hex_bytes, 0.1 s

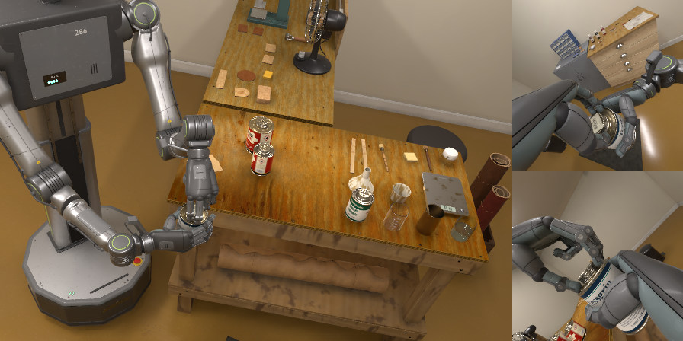R -25 1147 963, 46 0 89, 88 -5 -46, 56, tips 19 22 146, 24 106 150, 5 85 148, -15 100 145, -33 111 128. L -39 1096 933, 0 100 0, -20 0 98, 48, tips 19 -24 148, 28 -86 149, 8 -93 149, -12 -48 77, -25 -47 69. Camera 2250, 10 70 71, 99 -14 0

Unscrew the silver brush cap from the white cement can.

800800800800800800A1080080080080080080080080080080080080080C7F98037E87FE807800800800A558067B17F07F882A7F88038157F58018047E87FE8017F0
